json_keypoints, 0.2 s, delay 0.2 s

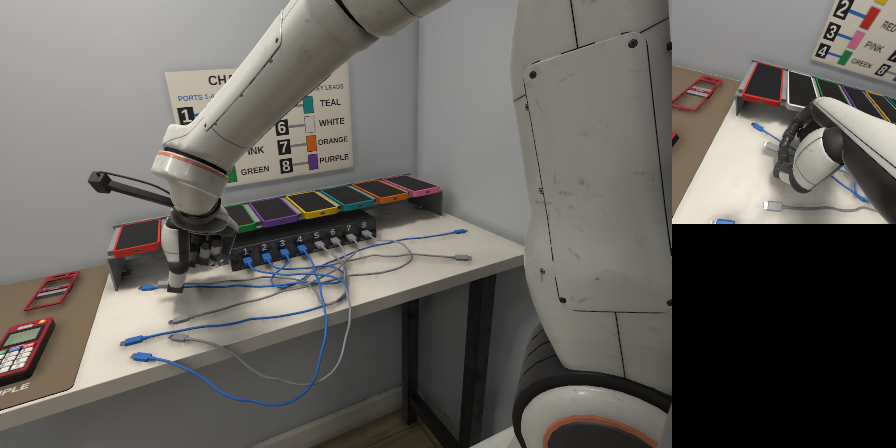R 583 316 23, 8 30 -95, 97 -26 0, 0, tips 25 56 155, 28 74 157, 9 62 90, -14 58 81, -31 59 73. Base. Camera -71 268 343, 87 -34 -36, -39 -92 -7
{"arm": {"points": [573.2, 279.7, 137.1, 573.3, 318.7, 23.2, 592.6, 313.5, 23.1], "thumb": [25.2, 56.2, 154.9], "index": [28.0, 74.2, 157.4], "middle": [9.3, 61.8, 90.4], "ring": [-14.2, 58.3, 80.6], "little": [-30.7, 58.9, 72.9]}, "base": [0.0, 0.0, 0.000]}

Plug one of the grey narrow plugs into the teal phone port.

{"arm": {"points": [570.0, 278.0, 140.4, 571.7, 315.9, 26.1, 590.7, 309.5, 26.0], "thumb": [25.8, 65.3, 150.5], "index": [28.9, 65.1, 152.0], "middle": [9.3, 64.2, 88.6], "ring": [-14.4, 61.5, 78.8], "little": [-30.2, 59.1, 71.9]}}
